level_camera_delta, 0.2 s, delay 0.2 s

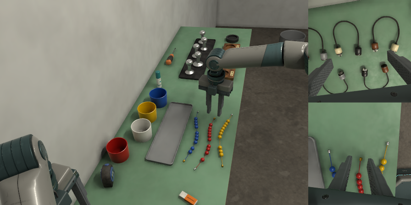R 176 787 863, 0 100 0, 86 0 -51, 36. L -260 586 279, 0 100 0, 33 0 94, 128. Camera 830, -7 63 77, 99 11 0

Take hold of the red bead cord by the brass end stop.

R501522495500497499494 L500500500500500500500
